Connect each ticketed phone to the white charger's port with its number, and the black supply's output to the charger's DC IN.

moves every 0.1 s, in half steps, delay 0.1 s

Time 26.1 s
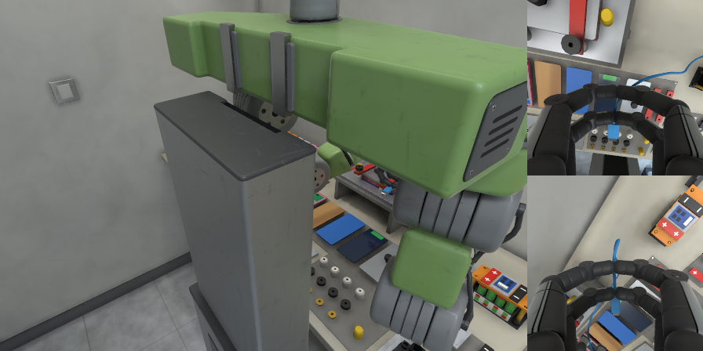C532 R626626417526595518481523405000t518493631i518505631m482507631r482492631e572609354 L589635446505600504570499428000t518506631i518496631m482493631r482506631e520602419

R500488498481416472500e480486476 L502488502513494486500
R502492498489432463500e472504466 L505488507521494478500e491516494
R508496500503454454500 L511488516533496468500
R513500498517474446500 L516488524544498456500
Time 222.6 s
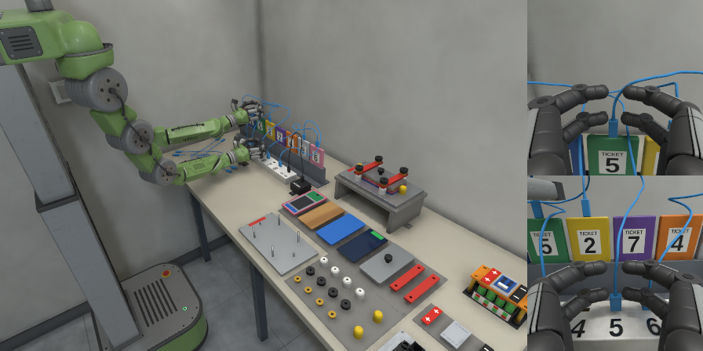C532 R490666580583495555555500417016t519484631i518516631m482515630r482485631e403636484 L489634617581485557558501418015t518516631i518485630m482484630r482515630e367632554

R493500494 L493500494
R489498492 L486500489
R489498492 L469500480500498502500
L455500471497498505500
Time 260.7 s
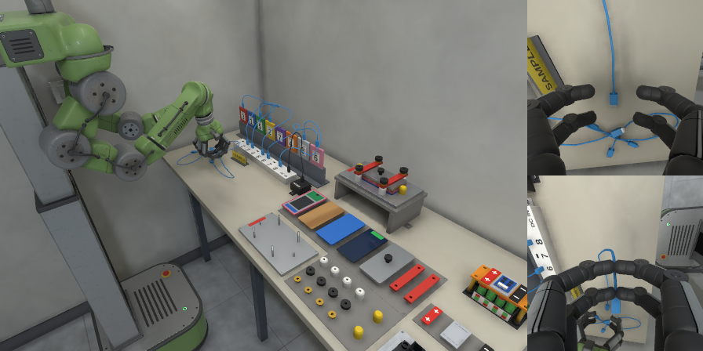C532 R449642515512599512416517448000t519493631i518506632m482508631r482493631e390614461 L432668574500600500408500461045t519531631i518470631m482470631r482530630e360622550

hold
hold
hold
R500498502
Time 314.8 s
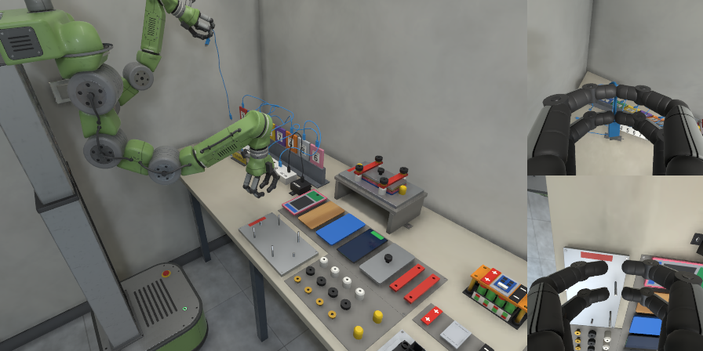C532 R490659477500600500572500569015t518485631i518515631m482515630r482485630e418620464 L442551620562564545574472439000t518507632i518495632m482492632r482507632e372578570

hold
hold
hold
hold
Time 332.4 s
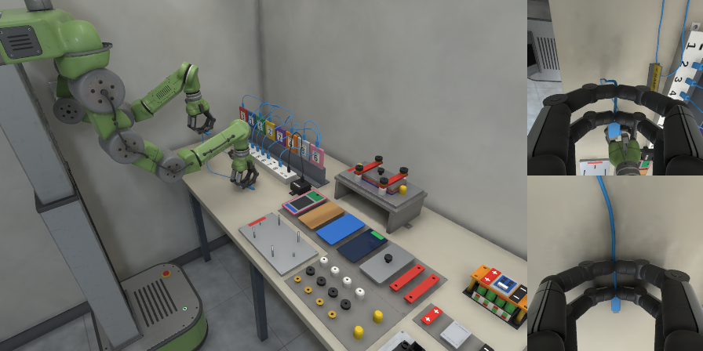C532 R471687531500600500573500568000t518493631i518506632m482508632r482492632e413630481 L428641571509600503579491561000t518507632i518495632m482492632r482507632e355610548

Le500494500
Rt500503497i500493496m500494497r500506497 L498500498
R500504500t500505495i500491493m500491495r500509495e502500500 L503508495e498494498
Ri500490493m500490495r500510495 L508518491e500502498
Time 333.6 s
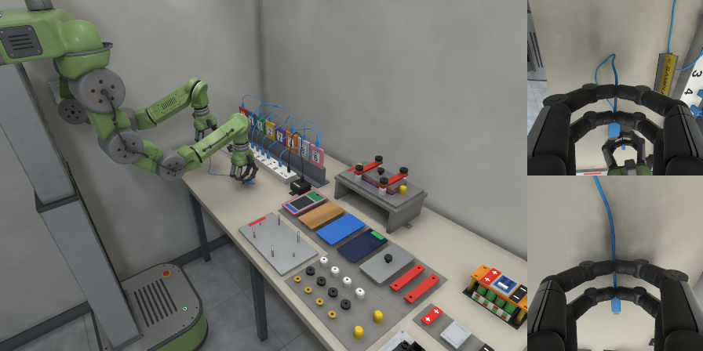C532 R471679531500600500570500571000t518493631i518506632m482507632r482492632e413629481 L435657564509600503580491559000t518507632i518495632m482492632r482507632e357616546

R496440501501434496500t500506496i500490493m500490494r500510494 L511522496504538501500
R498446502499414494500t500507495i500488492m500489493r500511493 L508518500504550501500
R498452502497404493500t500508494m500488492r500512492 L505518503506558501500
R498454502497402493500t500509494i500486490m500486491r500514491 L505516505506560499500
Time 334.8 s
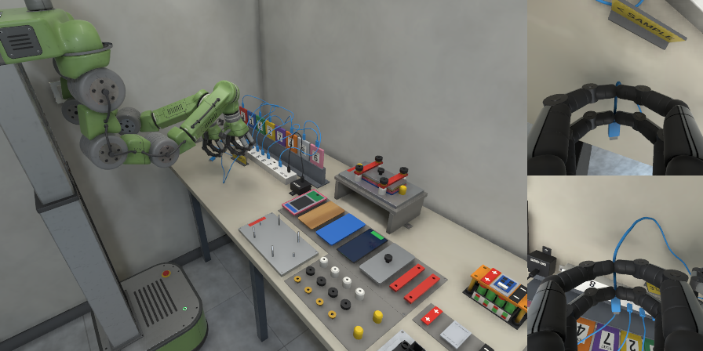C532 R470648532513599504410509544000t518493631i518506632m482507632r482492632e410615480 L441668566509600503587494450000t518507632i518495632m482492632r482507632e360616547

R498458502488402489500 L505512503504554499500
R498464502486402489500 L504508503507546497500
R498472500486402489500 L500502500507538497500
R496482499485404491500 L500494500505528495500
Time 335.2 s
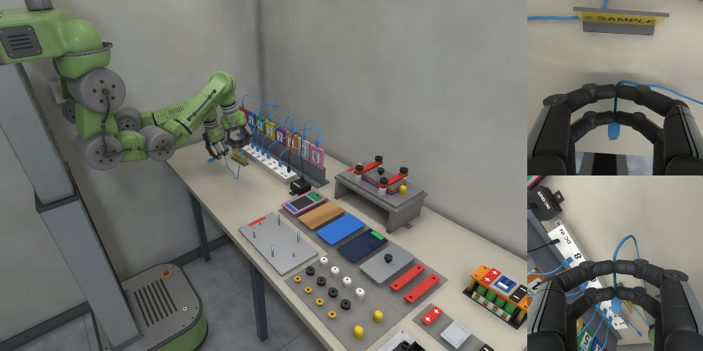C532 R470641533516598506405517475000t518493631i518506632m482507632r482492632e409608479 L442671566510599503563496423000t518507632i518495632m482492632r482507632e361616547

R498486500484404491500 L498490500506522493500
R498490498484402491500 L498490500506518493500
R498490500484402491500e495494497 L498490498506518493500
R498490500482402488500e496502499 L498490500506518493500
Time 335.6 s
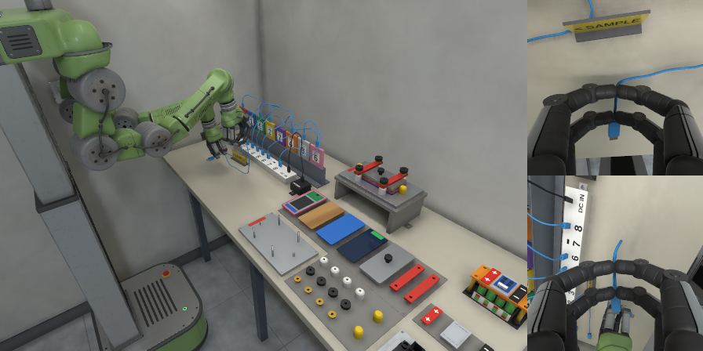C532 R470638533518598507443516419000t518493631i518506632m482507632r482492632e408604478 L442669566515599505550497413000t518507632i518495632m482492632r482507632e358616547

R500488498483412482500e493514496 L500484500509516487500e492502498
R505486495489426473500 L504474499512512480500
R510486492496444460500 L511460496517508467500
R515482489505462444500 L519444496522504453500
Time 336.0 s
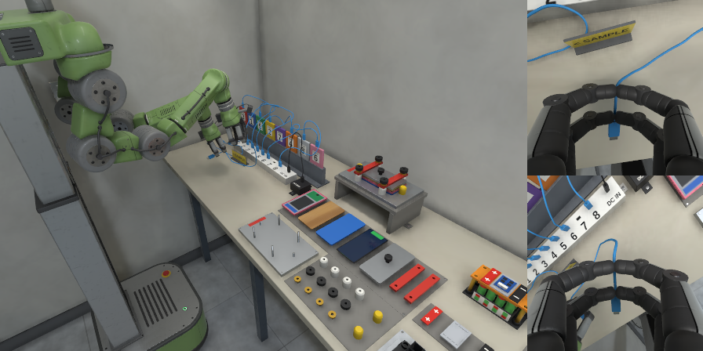C532 R472636533528595510500510401000t518493631i518506632m482507632r482492632e405606477 L443665567526596510540498408000t518507632i518495632m482492632r482507632e353618545

R519482486511478435500i500486491m500486491r500514491 L524434495526502444500
R524482484516486430500t500508495i500487492m500488492r500512492 L527428497527500438500
R527484485517490428500t500509494i500486491m500486491r500514491 L529428498525500436500
R527484487517492426500i500485489m500485490r500515490 L533430498525498436500
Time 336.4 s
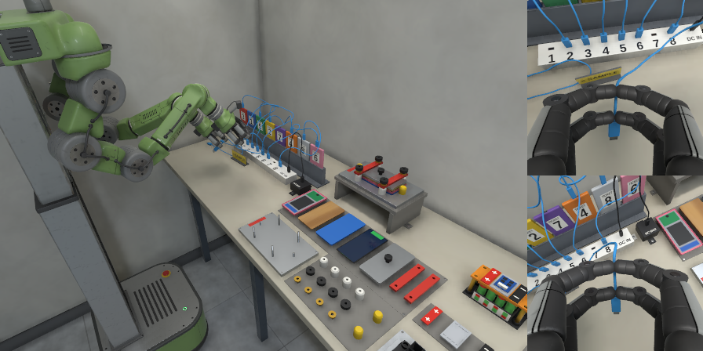C532 R477632530565573523521512403000t518493631i518506632m482507632r482492632e393617465 L450651566561575525539499408000t518507632i518495632m482492632r482507632e339622542

R529484487515492425500 L533430498527498436500
R529484487515494424500 L533430498527498436500
R529486487513496425500 L533430498527500436500
R527488489512496429500 L533434498527500438500t500492494i500513491r500485490
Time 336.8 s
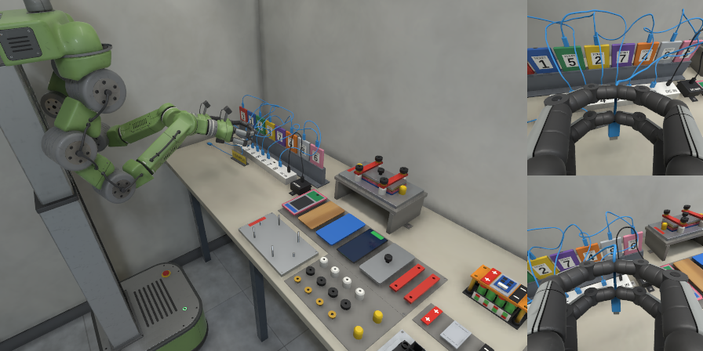C532 R484627528590529532532508405000t518493631i518506632m482507632r482492632e381627451 L457636566586537536539498408000t518506631i518496631m482492632r482507632e329628541

R522490492510498441500 L527446497523500447500
R515496497507498456500 L521462496516502462500
R510498500506498473500i500487491m500487492r500513492 L513478498509502477500
Rt500506496i500490494m500491494r500509494 L506490501
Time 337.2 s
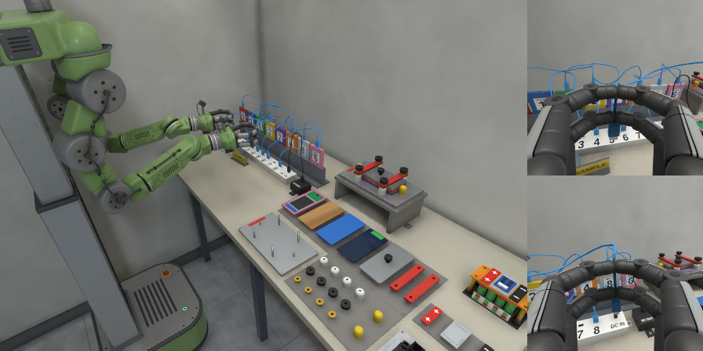C532 R489624526593492535535500406000t518493631i518506632m482507632r482492632e378634448 L463625566593503538538498407000t518506631i518496631m482492632r482507632e328633541

R500498498t500505497i500492495m500492495r500508495 Lt500492494
Lt500496496i500507495m500510494r500490494
Lt500499498i500503498m500506497r500494497
Lt500499498i500502498
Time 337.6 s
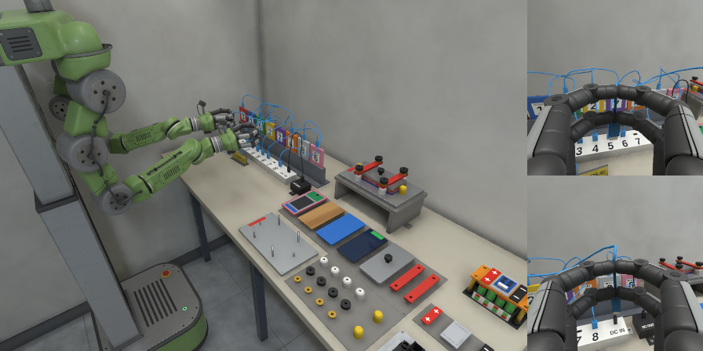C532 R489624526593489535535500406000t518493632i518506632m482507632r482492632e378635448 L463624566593501538538498407000t518507631i518496631m482492632r482507632e329634541

hold
B501499500
B502498500
Lt500499499 B502496500
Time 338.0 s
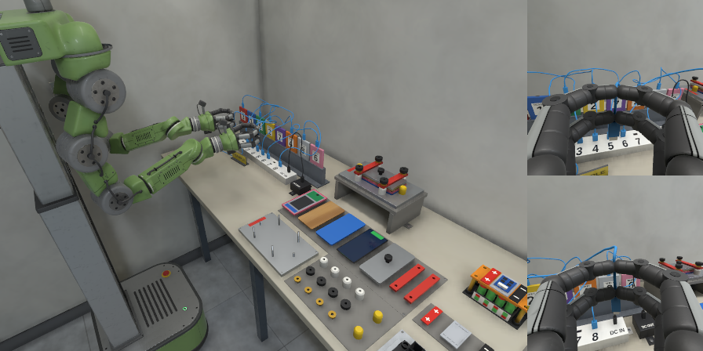C532 R489624526593489535535500406000t518493632i518506632m482507632r482492632e378635448 L463624566593501538538498407000t518508631i518495631m482492632r482507632e329634541

B503495500
L498498498 B504493500
B504492500
B504491500
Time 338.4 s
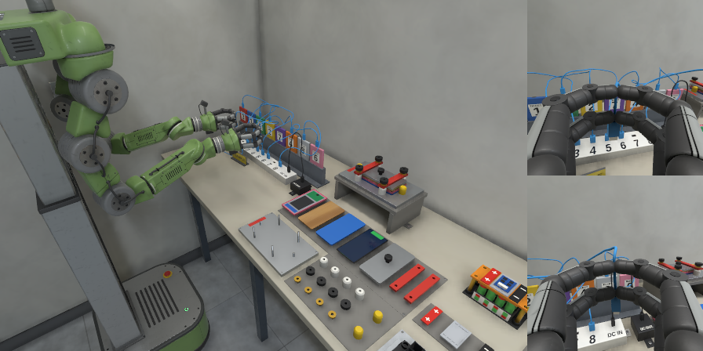C532 R492624525593489535535500406000t518493632i518506632m482507632r482492632e380635448 L465624565593501538538498407000t518508631i518496630m482492632r482507632e331634540

Li500502499 B505491500
B506491500
B505491500
B505491500
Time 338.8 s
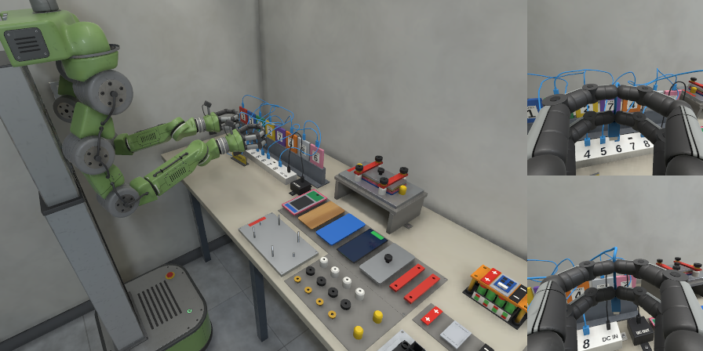C532 R496624523593489535535500406000t518493632i518506632m482507632r482492632e384635446 L469624563593501538538498407000t518508631i518495630m482492632r482507632e334634538

B504491500
B504493500
B503494500
B503496500
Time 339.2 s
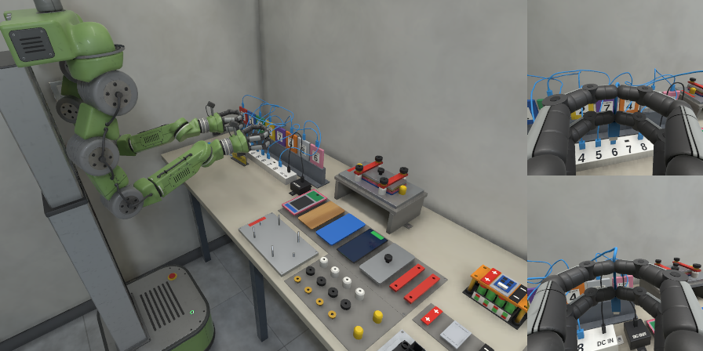C532 R499624521593489535535500406000t518493632i518506632m482507632r482492632e387635444 L473624561593501538538498407000t518508631i518495630m482492632r482507632e338634536

B502497500
hold
hold
hold
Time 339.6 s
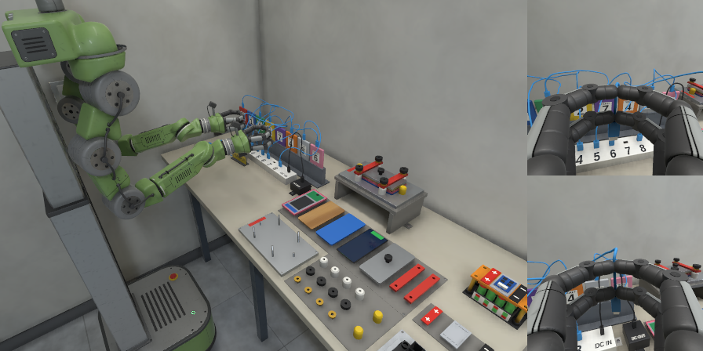C532 R500624521593489535535500406000t518493632i518506632m482507632r482492632e389635443 L474624561593501538538498407000t518508631i518495630m482492632r482507632e339634535

R507498506 L511498508500500498500
R522498515 L527502516501500496500
R534498521502498500500 L551512522503498496500
R542498527 L567530522503498496500
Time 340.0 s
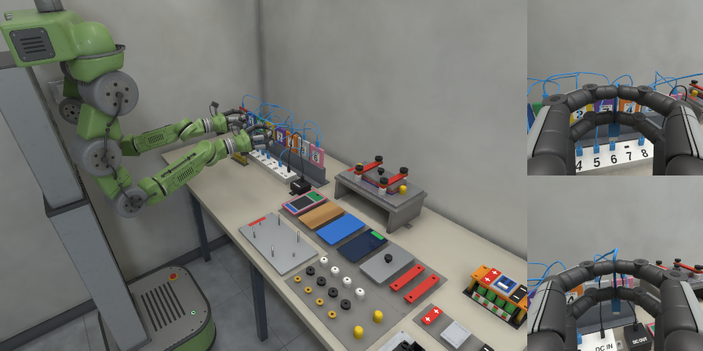C532 R503624523593489535535500406000t518493632i518506632m482507632r482492632e390636445 L477624563593499538538498407000t518508631i518495630m482492632r482507632e342634535

R538500524502498502500 L573552511503498496500
R529498520 L572572496
R515498509 L567584483500500498500
L560588477
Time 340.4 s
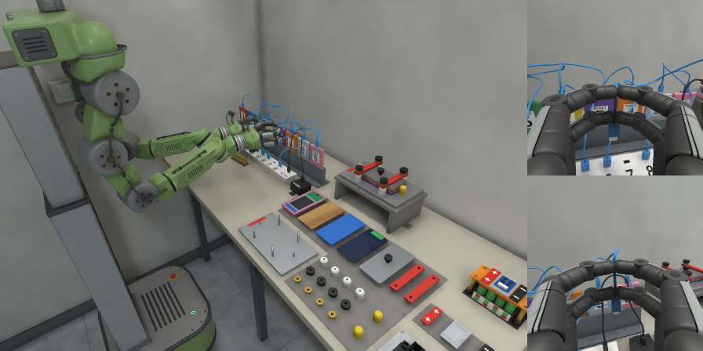C532 R510624528593490536536502407000t518493632i518506632m482507632r482492632e396636451 L493636565592496539539499408000t518508631i518495630m482492632r482507632e356637536

L547584479
R496498499 L533574486
L518560493
L509548498t500495497i500507496m500510494r500490494
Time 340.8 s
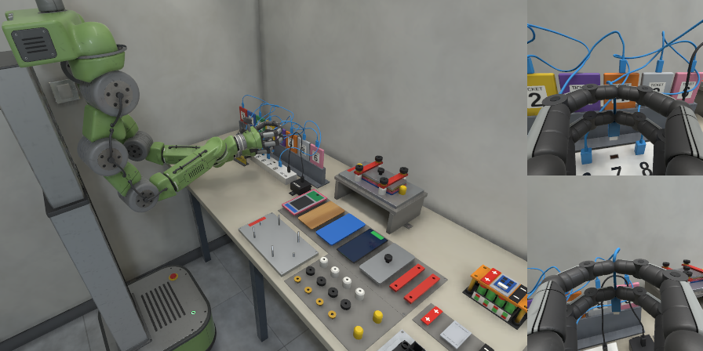C532 R510624528593490536536502407000t518493632i518506632m482507632r482492632e397636452 L502652561592496539539499408000t518508631i518495630m482492632r482507632e368637536

L502532500t500492495i500511493m500514491r500485491
L500520502t500491495i500512492m500515490r500485490
L498510502i500512492
Lr500485490
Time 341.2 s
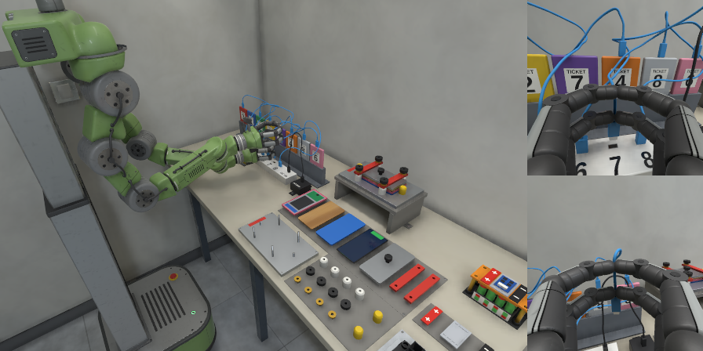C532 R510624528593490536536502407000t518493632i518506632m482507632r482492632e397636452 L503659561592496539539499408000t518507630i518496630m482492632r482507632e372637536

Lt500491495
Li500513492
hold
Lt500491495
hold
hold
L496498499
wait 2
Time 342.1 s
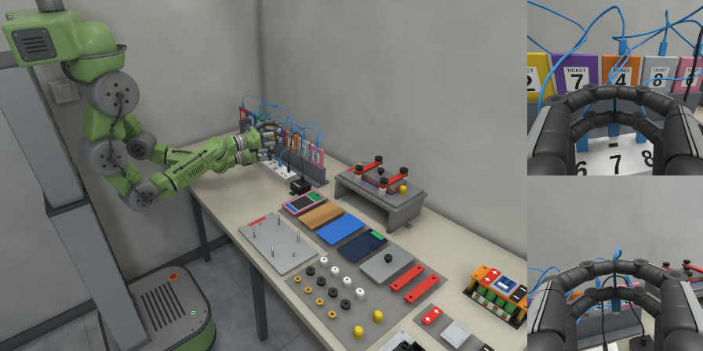C532 R510624528593490536536502407000t518493632i518506632m482507632r482492632e397636452 L503659561592496539539498408000t518506630i518496630m482492632r482507632e372637536

hold
L500500500500498500500
L502504500
L502510500500496500500
L502512500500494500500
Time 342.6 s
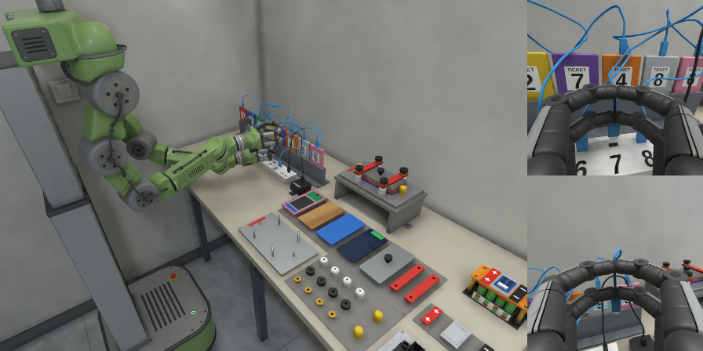C532 R510624528593490536536502407000t518493632i518506632m482507632r482492632e397636452 L503660561592496540540498408000t518506630i518496630m482492632r482507632e373636536

L500512500
L500508500
L498510500
L498506500
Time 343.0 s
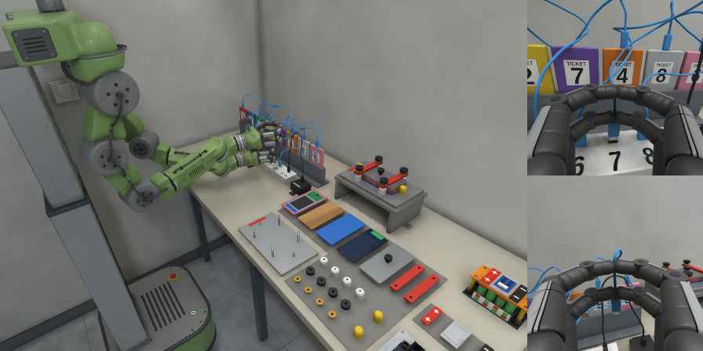C532 R510624528593490536536502407000t518493632i518506632m482507632r482492632e397636452 L504662561591496542542498409000t518506630i518496630m482492632r482507632e375635535

hold
hold
L496498499
L496490499500500502500
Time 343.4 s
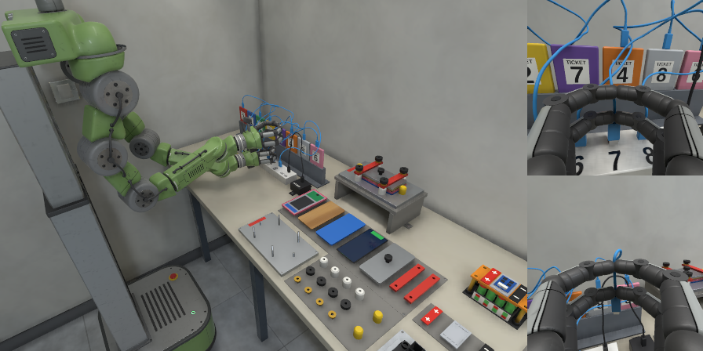C532 R510624528593490536536502407000t518493632i518506632m482507632r482492632e397636452 L504663561591496542542498409000t518506630i518496630m482493632r482507632e376635535

L498484502497502504500
L500482502495502505500
R496498499 L500488502
hold
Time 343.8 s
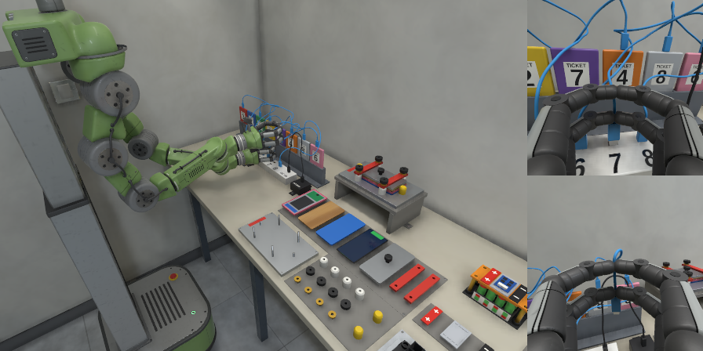C532 R510624528593490536536502407000t518493632i518506632m482507632r482492632e397636452 L504661561591499542541498409000t518506630i518496630m482493632r482506632e374636535

L498498500500502500500
hold
hold
hold
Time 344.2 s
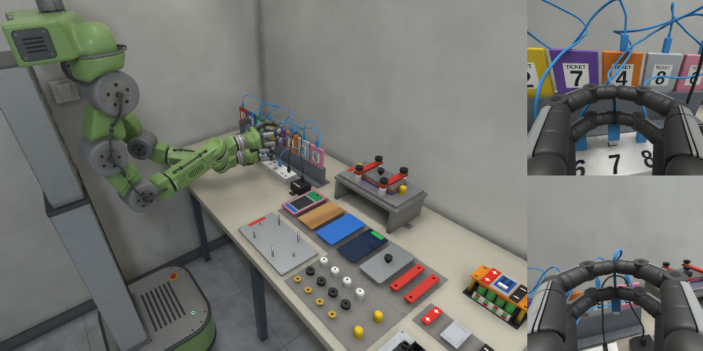C532 R510624528593490536536502407000t518493631i518506632m482507632r482492632e397636452 L504660561591500541541497409000t518506630i518496630m482493632r482506632e373636536

L496498511504498493500
L496500520506498489500
L497508514506500491500
L500512502
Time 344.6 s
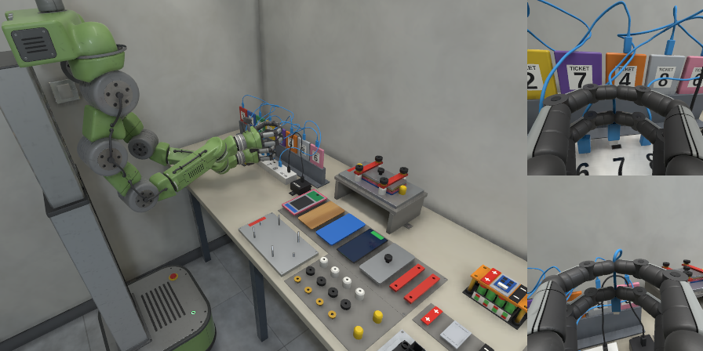C532 R510624528593490536536502407000t518493631i518506632m482507632r482492632e397636452 L504660563591495541541498409000t518506630i518496630m482493632r482507632e374636536

L504512489
L510506482
L509500485
L503496495
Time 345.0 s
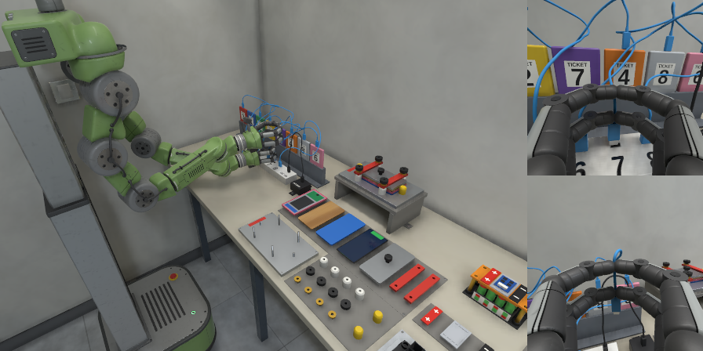C532 R510624528593490536536502407000t518493631i518506632m482507632r482492632e397636452 L505663562591493541541498409000t518506630i518496630m482493632r482506632e378635536

L495494503
L493490507
hold
hold
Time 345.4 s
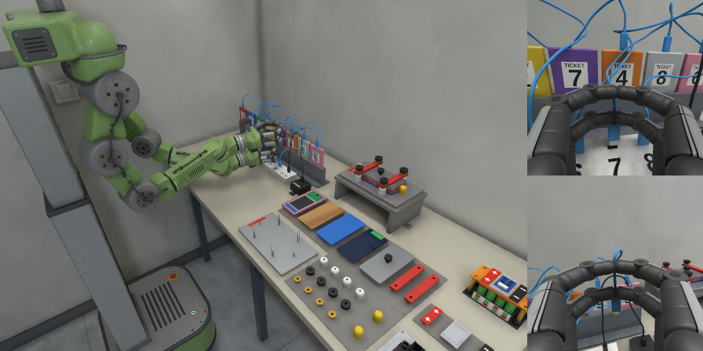C532 R510624528593490536536502407000t518493631i518506632m482507632r482492632e397636452 L505662562591493541541498409000t518506630i518496630m482493632r482506632e377635536

hold
hold
hold
L498500500500502498500
L498504500
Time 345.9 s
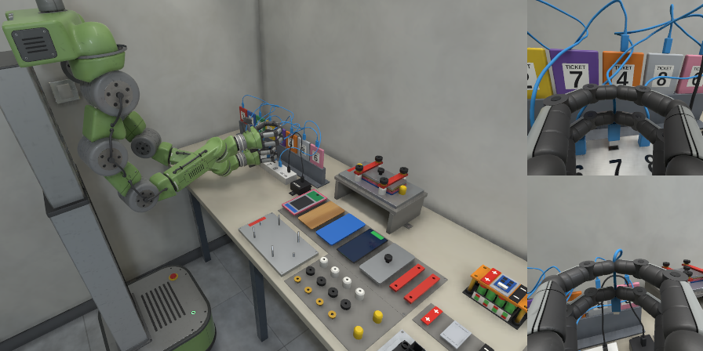C532 R510624528593490536536502407000t518493631i518506632m482507632r482492632e397636452 L505661562591493541541498409000t518506630i518496630m482493632r482506632e377635536

L498506500498502500500
L500506500
L498508500500500500500
L498506500
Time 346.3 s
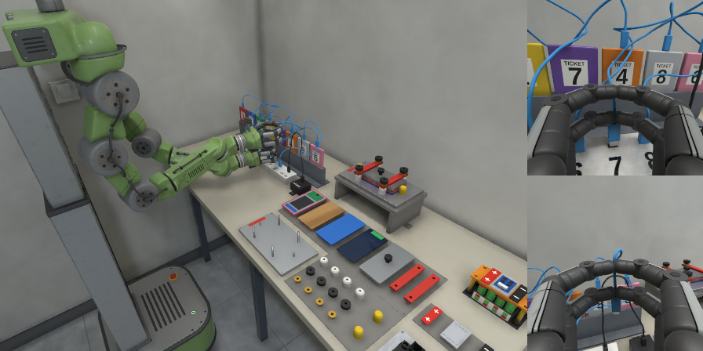C532 R510624528593490536536502407000t518493631i518506632m482507632r482492632e397636452 L505663562591493540540497408000t518506630i518496630m482493632r482506632e378635536

hold
hold
L496492501
L494482501
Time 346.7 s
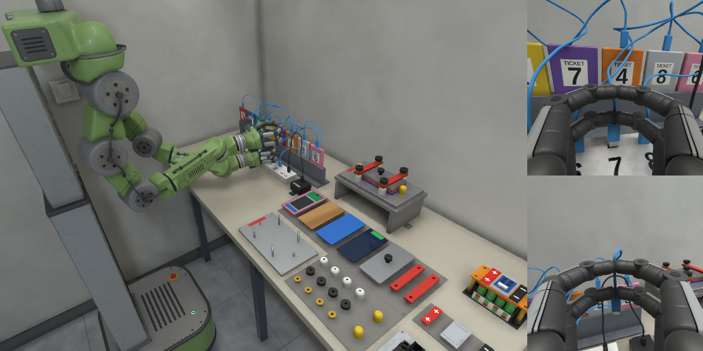C532 R510624528593490536536502407000t518493631i518506632m482507632r482492632e397636452 L505663562591493540540497408000t518506630i518496630m482493632r482506632e379634536

L492474498
L491476496500498500500
L491486496
hold
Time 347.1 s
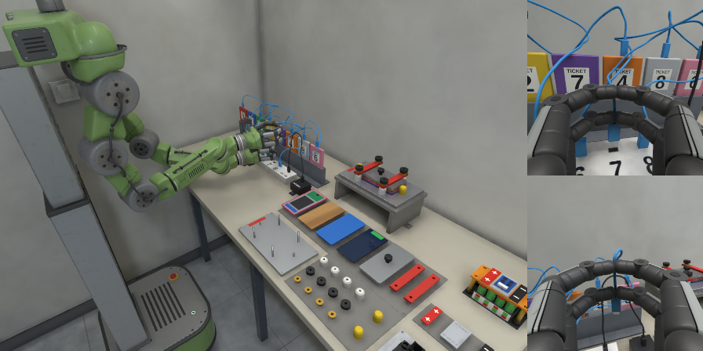C532 R510624528593490536536502407000t518493631i518506632m482507632r482492632e397636452 L504659562591493541541498409000t518506630i518496630m482493632r482506632e375636536

hold
hold
L500502500502494500500
L502506500502486500500
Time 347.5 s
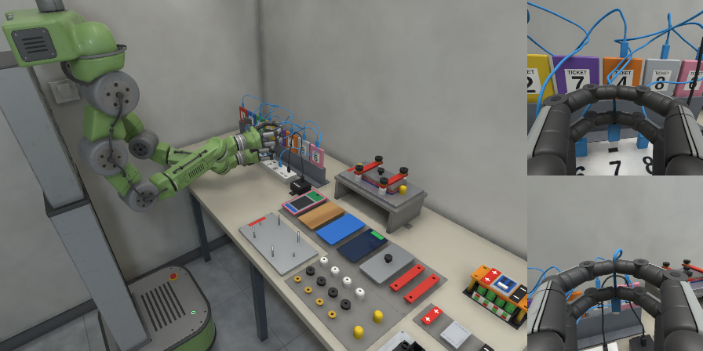C532 R510624528593490536536502407000t518493631i518506632m482507632r482492632e397636452 L504659562591493541541498409000t518506630i518496630m482493632r482506632e375636536

L502510498502480500500
L502512498504478501500
L500514498504484503500
L500512500
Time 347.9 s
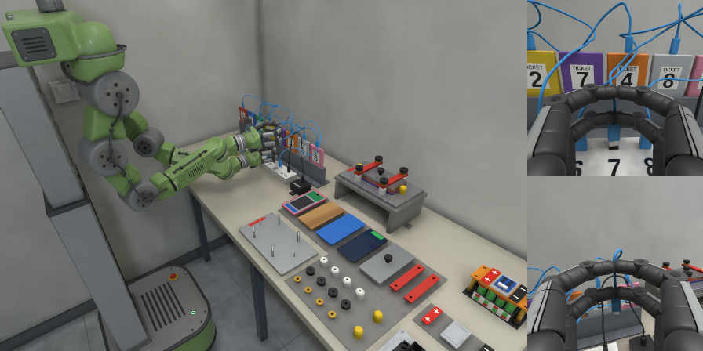C532 R510624528593490536536502407000t518493631i518506632m482507632r482492632e397636452 L505661562585493553553500415000t518506630i518496630m482493632r482506632e381633533

L498510502500496500500
L498508502
hold
hold
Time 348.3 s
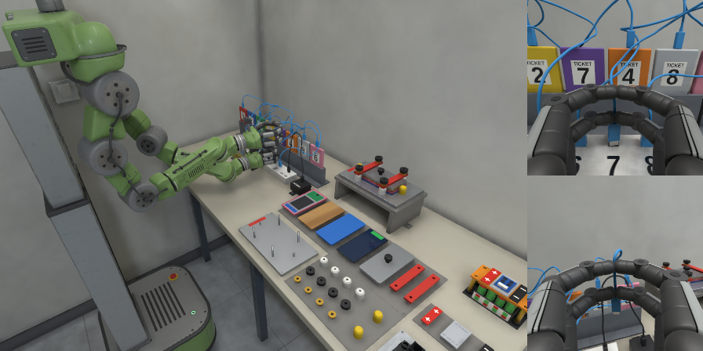C532 R510624528593490536536502407000t518493631i518506632m482507632r482492632e397636452 L505663562583492555555501417000t518506630i518496630m482493632r482506632e385631532

hold
L494508499498504502500
L490514498498506502500
L486522497498506500500
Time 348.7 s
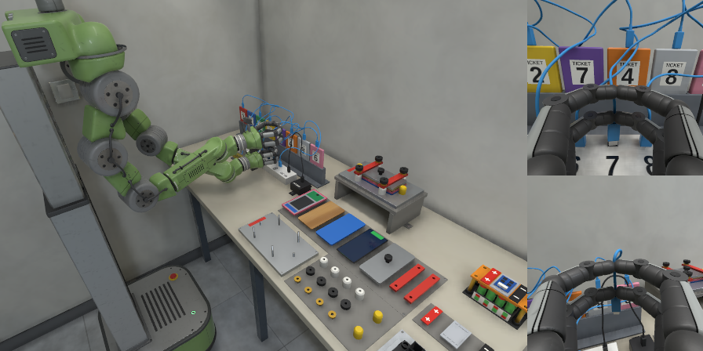C532 R510624528593490536536502407000t518493631i518506632m482507632r482492632e397636452 L505663562584493554554500416000t518506630i518496630m482493632r482506632e385631533

L487532495
L489540496500504502500
L491542496
L490540500
